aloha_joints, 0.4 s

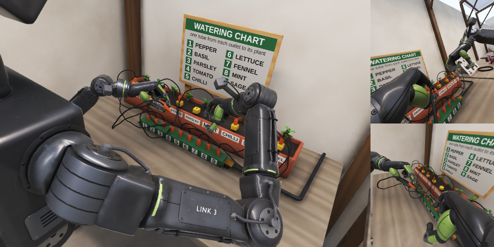R joints 52 43 -30 96 90 -82 8, 492 -164 226, -27 41 -87, 79 61 4, 26, tips 16 19 107, 16 75 108, 6 43 74, -10 40 66, -21 39 60. L joints 24 17 -20 117 52 -52 5, 493 0 223, 28 -68 -68, -67 37 -65, 0, tips 15 -36 124, 16 -58 125, 7 -45 63, -10 -42 56, -22 -42 51. Torso joints 414. Base. Camera -101 -469 664, 70 45 -56, 58 -81 8
[0.424, 0.296, -0.353, 2.048, 0.907, -0.908, 0.095, 0.00, 0.015, -0.036, 0.124, 0.016, -0.058, 0.125, 0.007, -0.045, 0.063, -0.010, -0.042, 0.056, -0.022, -0.042, 0.051, 0.913, 0.757, -0.522, 1.678, 1.577, -1.429, 0.145, 0.27, 0.016, 0.019, 0.107, 0.016, 0.075, 0.108, 0.006, 0.043, 0.074, -0.010, 0.040, 0.066, -0.021, 0.039, 0.060, 0.414, 0.000, 0.000, 0.000]

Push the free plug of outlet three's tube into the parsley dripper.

[0.645, 0.220, -0.413, 1.883, 0.678, -1.148, 0.423, 0.00, 0.017, -0.055, 0.117, 0.019, -0.040, 0.118, 0.007, -0.045, 0.063, -0.010, -0.042, 0.056, -0.021, -0.041, 0.051, 0.893, 0.824, -0.485, 1.700, 1.575, -1.423, 0.117, 0.27, 0.016, 0.019, 0.107, 0.016, 0.075, 0.108, 0.006, 0.043, 0.074, -0.010, 0.040, 0.066, -0.021, 0.039, 0.059, 0.414, 0.000, 0.000, 0.000]
